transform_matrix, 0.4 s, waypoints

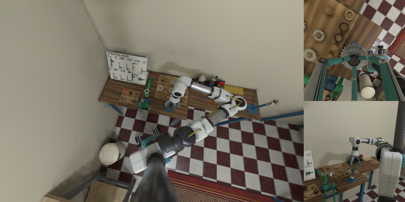R 312 -317 902, 0 0 -100, -80 60 0, 31, tips 0 -22 199, 19 11 199, -19 11 199. Base. Camera 105 -33 1783, 33 -14 -93, -41 -91 0
matrix: -0.601 -0.799 -0.002 0.312 -0.799 0.601 0.001 -0.317 0.001 0.002 -1.000 0.902; gripper: 0.031; thumb: 0.000 -0.022 0.199; index: 0.019 0.011 0.199; middle: -0.019 0.011 0.199
base: 0.000 0.000 0.000

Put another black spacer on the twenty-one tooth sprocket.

matrix: -0.602 -0.799 -0.002 0.312 -0.799 0.602 0.000 -0.317 0.001 0.001 -1.000 0.893; gripper: 0.016; thumb: 0.000 -0.020 0.199; index: 0.016 0.010 0.198; middle: -0.016 0.010 0.198
